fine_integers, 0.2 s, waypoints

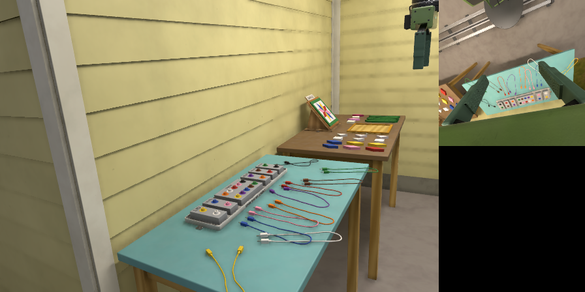R 394 -31 1346, 0 0 -100, 9 100 0, 104. Base. Camera 365 1025 1400, 54 -80 -26, -84 -54 -8
39395,-3118,134567,-1352,-31364,-7,10400,0,0,0

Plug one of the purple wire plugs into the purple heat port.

39401,-3049,134561,-1351,-31362,6,10400,2,-4432,10
